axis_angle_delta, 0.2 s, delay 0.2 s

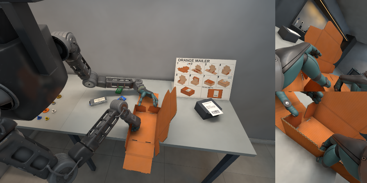R 402 80 865, -24 6 -97, 97 3 -23, 0, tips 19 39 123, 24 51 122, 5 51 122, -12 49 120. L 488 204 947, -8 -98 -21, -96 13 -24, 87, tips 15 4 125, 21 -98 126, 4 -98 125, -12 -99 121. Base. Camera 505 -424 1607, -9 75 -66, 99 10 -2

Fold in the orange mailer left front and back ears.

right position: -0.3 0.1 -0.7; rotation: 0.03 0.97 0.26 0.8; thumb: 0.2 3.3 -1.8; index: -0.4 -1.2 -0.6; middle: 0.0 -0.3 -0.2; ring: 0.0 0.0 0.0
left position: -0.4 0.0 -0.4; rotation: -0.18 -0.98 0.00 1.1; gripper: 8.7; thumb: 0.0 0.0 0.0; index: 0.0 0.0 0.0; middle: 0.0 0.1 0.0; ring: 0.0 0.1 0.0
base: 0.0 0.0 0.0
